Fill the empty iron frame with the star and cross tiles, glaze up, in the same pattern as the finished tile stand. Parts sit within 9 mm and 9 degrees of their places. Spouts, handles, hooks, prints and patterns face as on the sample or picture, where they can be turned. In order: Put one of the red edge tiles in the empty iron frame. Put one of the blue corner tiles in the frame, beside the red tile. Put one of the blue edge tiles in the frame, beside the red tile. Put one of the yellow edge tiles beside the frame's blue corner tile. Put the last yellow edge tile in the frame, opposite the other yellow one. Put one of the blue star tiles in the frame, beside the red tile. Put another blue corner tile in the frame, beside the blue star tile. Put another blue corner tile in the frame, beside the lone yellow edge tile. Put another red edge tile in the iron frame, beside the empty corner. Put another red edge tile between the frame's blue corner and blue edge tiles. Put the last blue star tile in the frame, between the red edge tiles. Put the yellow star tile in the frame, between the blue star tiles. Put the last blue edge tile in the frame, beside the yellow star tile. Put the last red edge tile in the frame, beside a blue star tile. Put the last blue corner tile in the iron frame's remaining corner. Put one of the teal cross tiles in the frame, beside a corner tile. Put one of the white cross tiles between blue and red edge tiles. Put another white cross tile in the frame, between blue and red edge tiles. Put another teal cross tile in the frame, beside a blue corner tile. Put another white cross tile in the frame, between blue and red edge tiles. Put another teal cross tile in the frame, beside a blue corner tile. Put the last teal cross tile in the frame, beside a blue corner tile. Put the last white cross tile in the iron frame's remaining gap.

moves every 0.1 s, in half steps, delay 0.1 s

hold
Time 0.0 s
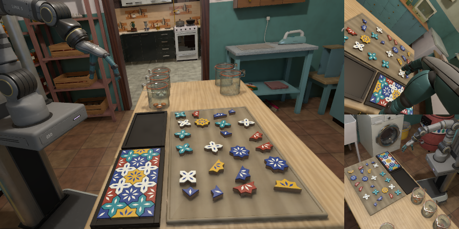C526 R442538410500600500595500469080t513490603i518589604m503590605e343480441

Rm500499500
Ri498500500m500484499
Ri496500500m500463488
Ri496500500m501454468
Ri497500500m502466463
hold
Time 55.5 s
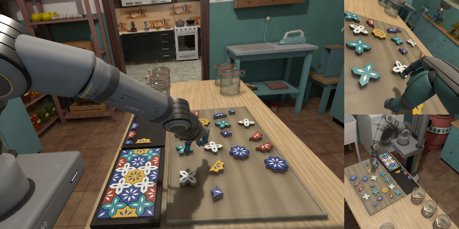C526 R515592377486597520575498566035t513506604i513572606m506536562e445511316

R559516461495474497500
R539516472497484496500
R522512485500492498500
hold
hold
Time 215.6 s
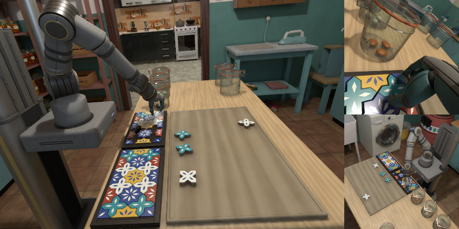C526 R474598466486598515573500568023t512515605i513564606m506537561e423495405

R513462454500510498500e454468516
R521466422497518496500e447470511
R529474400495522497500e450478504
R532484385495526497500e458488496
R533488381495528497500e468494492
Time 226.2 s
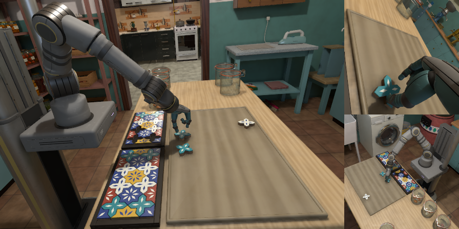C526 R502595419500600500583500556023t513514605i513563606m505537562e422498400

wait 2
R500508500
R500516500
R500524498
R500526498
R500524500
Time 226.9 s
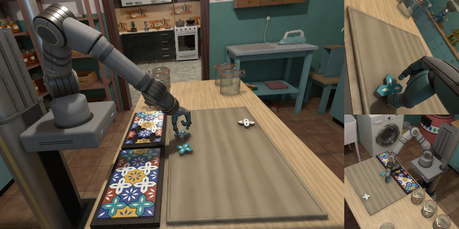C526 R502598419501600500583499556023t513514605i513563606m505537562e423499398

R500516500
R500508500
R500502500
hold
hold
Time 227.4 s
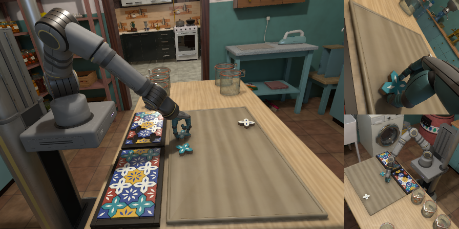C526 R502602419501600500583499556023t513514605i513563606m505537562e425501397

Rt500505500i499494500
hold
Rt500505500i500493500
Rt500501500i500496499
Rt500505499i501493498
Rt500510498i501490497m500500497
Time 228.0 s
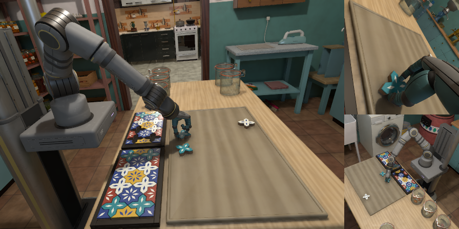C526 R502602419501600500583499556018t513517605i513558606m505537562e425501397

Rt501513497i502488497
hold
R500494500m500500497
R500486500
R500474500m500500497
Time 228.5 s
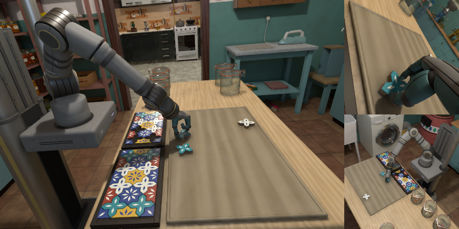C526 R502601419501600500583499556015t513519604i513557605m505537558e425501397

R500464500
R483458497500498500500m500500498
R452460494500492502500
R418472488500486502500m500500498
R393488487502484500500
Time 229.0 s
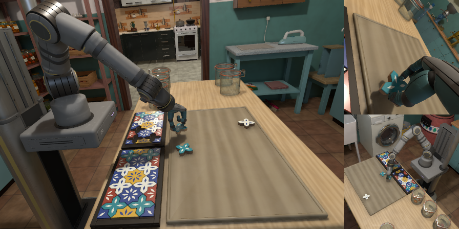C526 R497593418500600500581500559015t513519604i513557605m505537555e419496400

R391502488502484500500
R402512489500484500500m500501499
R427518492500488502500
R454520495500492502500
R477516497
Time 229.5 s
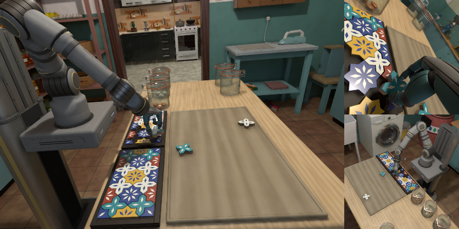C526 R475594416501600500574499568016t513519604i513557605m505538553e403492398

hold
hold
R500500500
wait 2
R500502500t501507498i500492498
R500506500t502504499i500495499m500500501
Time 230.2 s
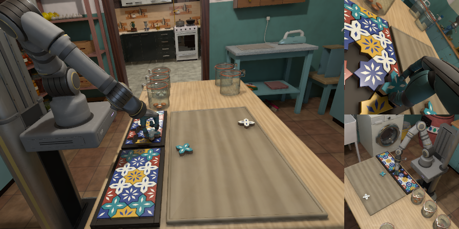C526 R473596416500600500573500568016t513519604i513557605m505538553e402493396

R500508500m500500502
R500508500t501506499
R502508500t500506499m500499502
R502508500
R502506500
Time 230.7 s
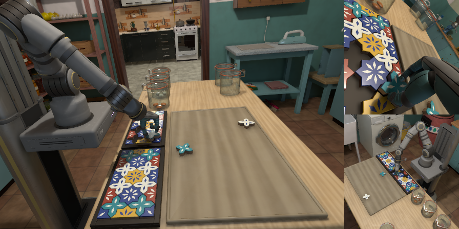C526 R473598416500600500573500568017t514518604i513558605m505537555e403494395

hold
hold
hold
R500500500t500503500i500497500
Rt501500500i500499500
Rt500499500i500501500
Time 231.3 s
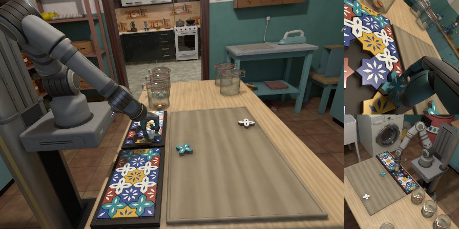C526 R473599416500600500573500568017t514518604i513558606m505537556e403494394

Rt500498500i500502500
Rt500498500i500502500
Rt500497500i500503500
Rt499499500i500504500m500500502
Rm500500504
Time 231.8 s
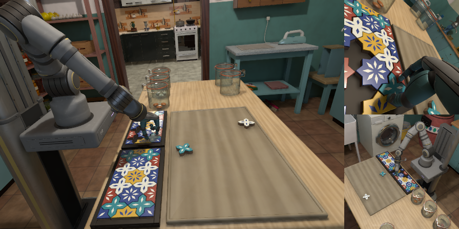C526 R473599416500600500573500568022t514515604i513561606m505537556e403494394

Rm500500505
Rm500500504
R502492500
R502480500
R511468492502506502500m500500501
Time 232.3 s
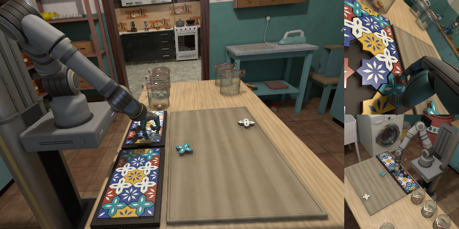C526 R473598416500600500573500568023t513515604i513564606m505536561e403494395

R529460480507514507500
R548462466515522511500
R563472457519526514500
R571486449521530514500
R575496446521532514500
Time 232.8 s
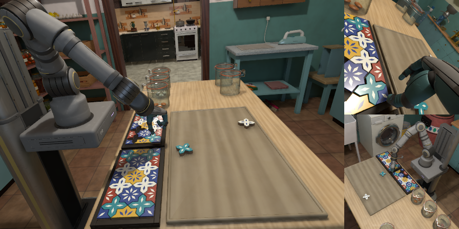C526 R482590410494599510582499557023t513515604i513564606m505536562e406492398

R573506446523532514500
R569512449523532512500
R564516454520530510500
R555520460518526507500
R541522469513518503500
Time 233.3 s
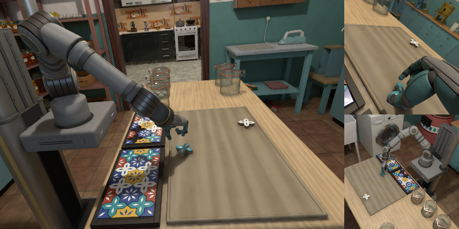C526 R498592398489595530594500535023t513515604i513564606m505536562e417502391

R525522481509512502500
R514516491504506501500
R505508497502504500500
R502502500
hold
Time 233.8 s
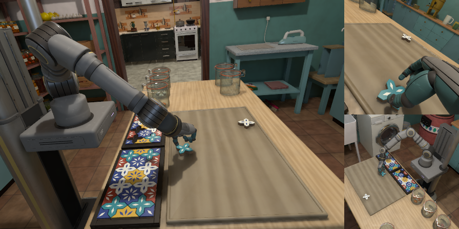C526 R502596395490593536596500528023t513515604i513564606m505536562e422509387

hold
R500506500
R500514500
R500524500
R500528500
R500524500
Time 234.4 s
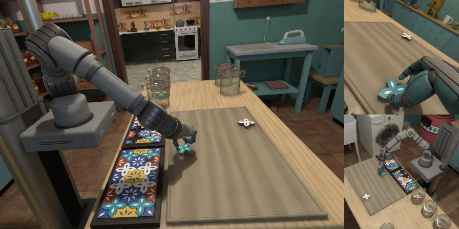C526 R502598395490593536596499528023t513515604i513564606m505536562e422510386

R500516500
hold
hold
hold
Rt500503500i500496499
Rt500505500i500493499
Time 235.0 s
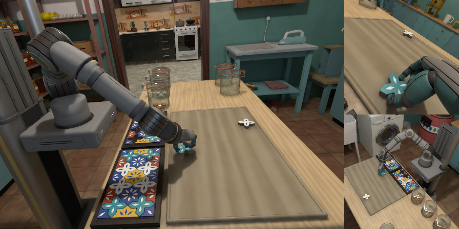C526 R502602395490593536596499528023t513515604i513564606m505536562e423512385

Ri500494500
Rt500504500i500496500
Rt500502500i501498500
Rt500506499i501494499m500500498
Rt500509498i501491498m500500497
R500492500
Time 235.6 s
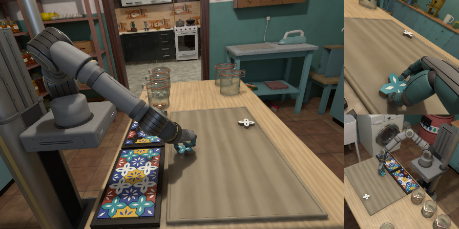C526 R502602395490593536596499528017t513518605i513559606m505536562e423512385

R500482500t501509498m500500497
R500466500t501505499i501495499
R496458503500498500500m500500497
R472458514500492500500
R442466526500482500500t500507499i500493499
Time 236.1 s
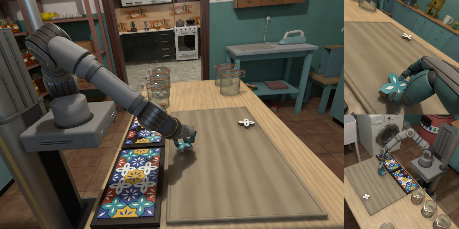C526 R502597395490593536596499528016t513519604i513559605m505536557e421509387

R414476538500474500500t500508499i500492498m500501498
R399488545500468500500t501509499i501491498
R392496549500464502500t501510498i501490498m500501498
R390502549500464502500t501512497i501489497
R392506549500464502500m500500499
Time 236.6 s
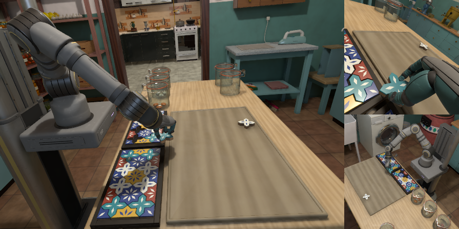C526 R480592405482593533587499549016t513519605i512558605m505538554e409498391

R395510548500466500500m500500499
R410514541500470502500t501511498
R427514533502476502500
R451514522502484502500
R470514514500490500500
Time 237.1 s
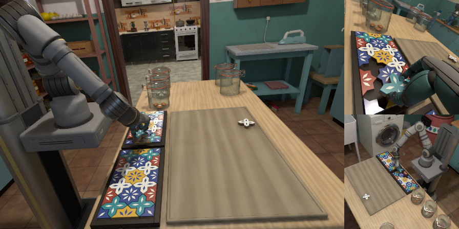C526 R460594414476593528575500567016t513520604i512558605m505538553e403494394

R487510507t501508499i502493499
Rt500505499i501496499m500500501
Rm500500502
hold
Rm500499502
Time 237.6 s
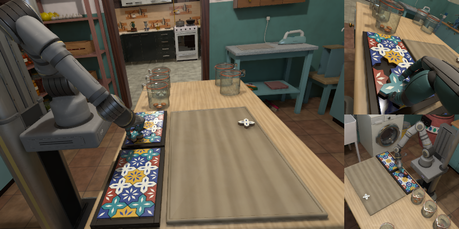C526 R456596416474593527572500570016t513519605i513559605m505537555e402494394

hold
R500502500
R500506498
R500508498
R500508500
R500508500
R500508500
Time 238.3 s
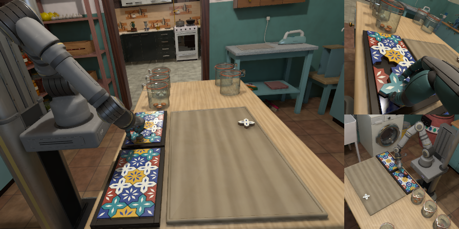C526 R456597415474593527572499570016t513519605i513559605m505537556e403495393

hold
hold
hold
Rt501504499i501496499
Rt500501500i500499500
Rt500499500i500501500
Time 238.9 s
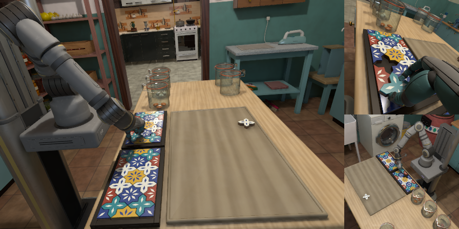C526 R456599415474593527572500570016t513519604i513559605m505537556e403496392

Rt500499500i500501500
Rt500498500i500502500
Rt500497500i500503500
Rt500497500m500500501
Rm500500504
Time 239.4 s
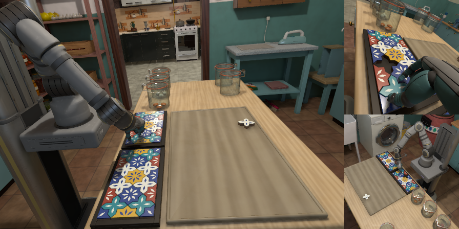C526 R456599415474593527572499570020t513516605i513562605m505537556e403496392

R502498500m500500505
R502488500m500500504
R506476501m500500503
R532466506495502495500
R564462511490504490500
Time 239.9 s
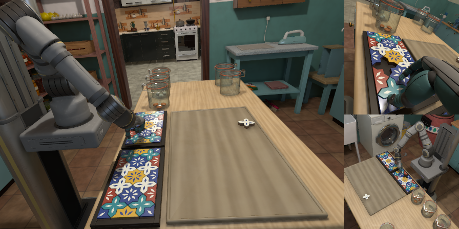C526 R457596415475593527572500570022t513515605i513563605m505536562e403495394

R595468517485506485500
R613478522482508481500
R623486524480508480500
R625490523478510480500
R625494523478510480500
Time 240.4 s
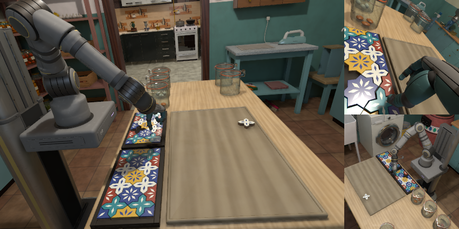C526 R480590419487598515575500566022t513515605i513563605m505536562e409493398

R625496523477510478500
R627498523477510478500
R627500523476508481500
R625502523476508481500
R625504523476508481500
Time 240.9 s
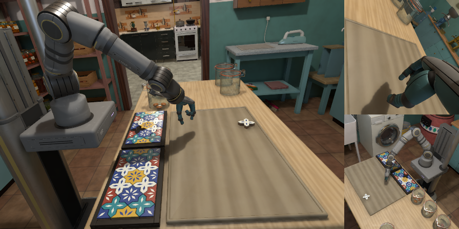C526 R510590424503600497579500561022t513515605i513563605m505536562e424496403

R625506523476510481500
R627506523474510481500
R625508523474510481500
R625510521474510481500
R624512519474510483500
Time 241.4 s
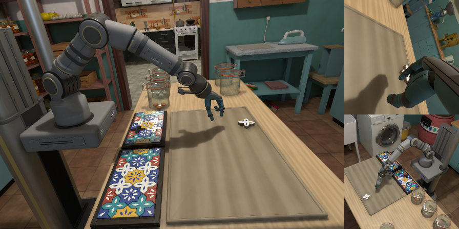C526 R539591429516596477584500555022t513515605i513563605m505536562e442504418

R621514520474508483500
R606516519476506484500
R587518517479506488500
R561518510486504491500
R538516506491502494500
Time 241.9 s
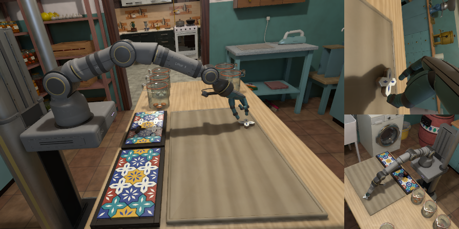C526 R564594433523589460587500550022t513515605i513563605m505536562e456525435

R518512500
hold
hold
hold
hold
hold
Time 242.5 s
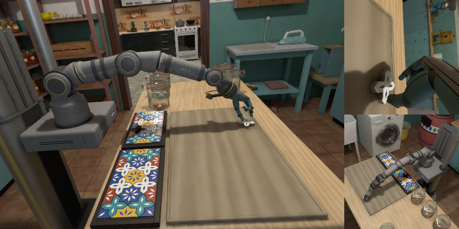C526 R568596433525587457587499550022t513515605i513563605m505536562e458535437

hold
R498498498
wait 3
R500506498
R500516498500502500500
R500524498
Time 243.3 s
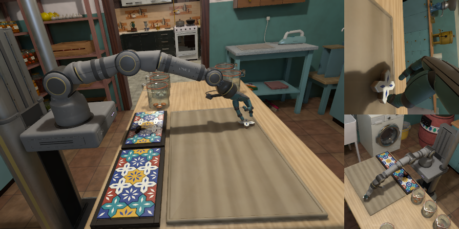C526 R567596433525587457587499550022t513515605i513563605m505536562e458535437

R500528498
R500522498
R500514498
R500506500
hold
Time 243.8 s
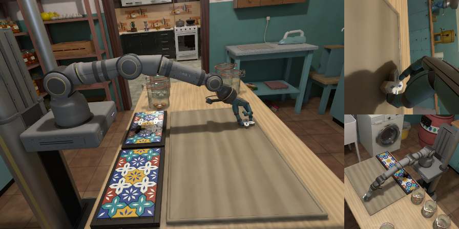C526 R567601433525587457587500549022t513515605i513563605m505536562e459538437

hold
hold
Rt500505500i500495500
hold
Rt500505500i500495500
Rt500501500i500499500
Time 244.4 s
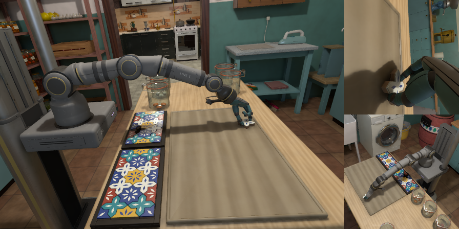C526 R567602433525587457587500549018t513518605i513560605m505536562e459538438

Rt501504499i501495499
Rt500509498i501491498m500500498
Rt500511498i501489498m500500497
Ri501490498
R500494498t501511498i502489498m500500497
R500486498i501489498
R500474498m500500497
R500460500
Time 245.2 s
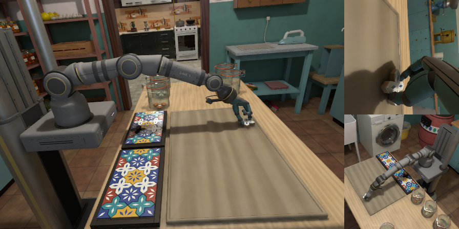C526 R567600433525587457587500549015t513520605i513558605m505536558e459537437

R482458502500506500500
R451464502500516500500m500500498
R414474501498528500500
R392482500500538500500
R379488498500544500500m500501498
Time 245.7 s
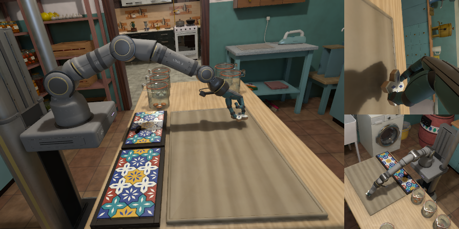C526 R557593433520587454592500539015t513520605i512558605m505537555e454522443

R377492497500546500500
R375494497500546500500
R377496497498544502500
R377498499498544502500
R377498499498544502500
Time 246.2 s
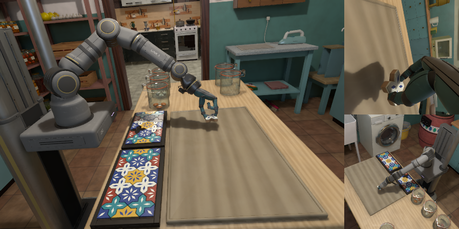C526 R528592433503587451600499505016t513520605i512558605m505538553e437510467

R377500499498546500500e414514581
R377500499498546500500e413520573
R377502499498546500500e413522563
R377502499500544500500e414518550
R377504499500544500500
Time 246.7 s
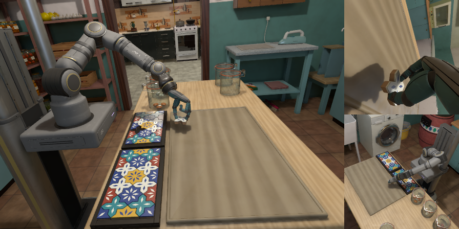C526 R499592433486587452595499470016t513520605i512558605m505538553e418511484

R377504499498544502500
R379506498498544502500
R381508498498544502500
R391508496498540502500
R405510497498534502500
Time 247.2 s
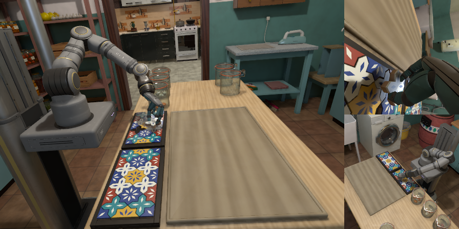C526 R470594433471587460580499440016t513520605i512558605m505538553e399514491

R430510498500526500500
R453510499500518500500t499511497
R473508499500510500500
hold
R498502498500502502500
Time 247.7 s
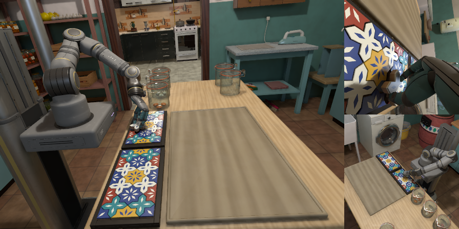C526 R457596434465587465569499428015t512520604i512558606m505538553e390516492

hold
hold
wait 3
R504500499t501510498i502489497
hold
hold
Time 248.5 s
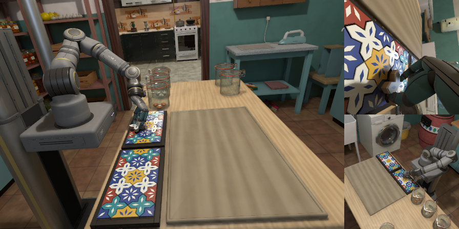C526 R457596434464587466569500427015t512520604i512558605m505538553e390516492

hold
R500502498499500496500
R499504496500500492500
R499508496500500492500
R500508498
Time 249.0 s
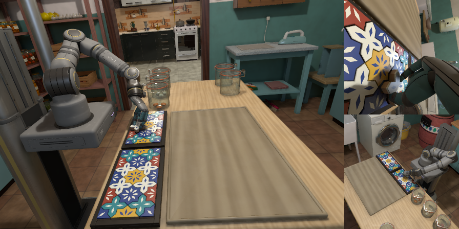C526 R457597433467588465569498427016t512519604i513558605m505538553e390517492

R502508498
Rt502511498
R502502498
hold
hold
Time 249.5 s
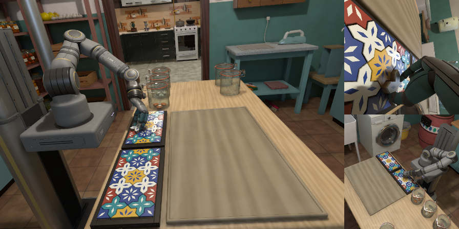C526 R457598433467588465569497427016t513519604i513558605m505538553e390517493

Rt500506499i500495499
Rt499500500i500499500
Rt500499500i500501500
Rt500498500i500501500
Rt500498500i500502500
Rt500497500i500503500
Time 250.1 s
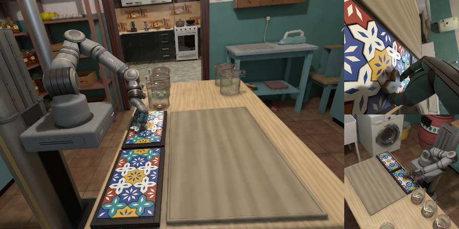C526 R457598433467588465569497427018t513517605i513560605m505538553e389517493

Ri500503500m500500502
Rm500500505
Rm500499506
Rm500499506
Rm500500504e505490495
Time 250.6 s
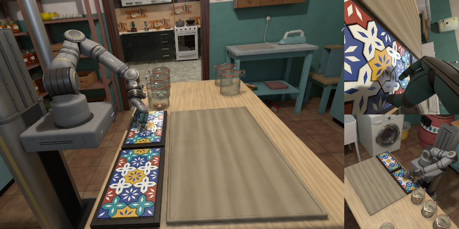C526 R457598433467588465569497427022t513515605i513563605m505537558e389517493

Rm500500503e517464482
Re528444470
Re535436460
Re536440458
Re535444454
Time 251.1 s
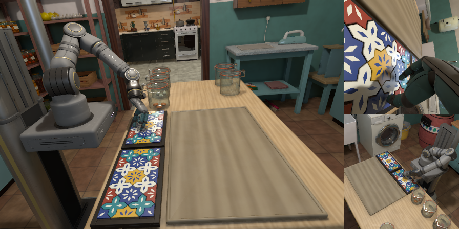C526 R457598433467588465569497427022t513515605i513563605m505536562e394509488

R502496500e528454459
R502490498e512468469
R500478498
R500468498
R496456509
